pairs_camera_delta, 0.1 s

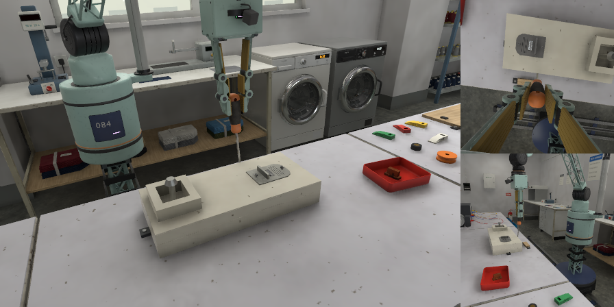R 11 -127 777, 4 89 46, -90 23 -36, 31. Camera 461, -5 -89 -45

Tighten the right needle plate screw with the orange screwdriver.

position x=+3 y=+3 z=-6 rotation rx=-0.9 ry=+0.2 rz=-0.2 grip=-31
